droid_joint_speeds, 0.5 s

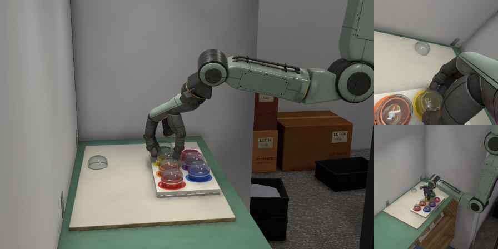R joints 17 0 102 -23 -72 39, 529 -200 59, 1 0 -100, 57 -82 1, 42, tips 19 24 149, 31 86 150, 8 86 149, -13 51 67. Torso joints 796. Base. Camera 906 919 464, -35 -90 -27, -93 36 1

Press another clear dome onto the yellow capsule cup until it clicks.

[0.00, 0.00, 0.05, 0.01, -0.04, -0.02, 0.76, 0.000, 0.000, 0.000, 0.000, 0.000, 0.000, 0.000, 0.000, 0.000, 0.000, 0.000, 0.000, -0.001, 0.000, 0.000, 0.000]
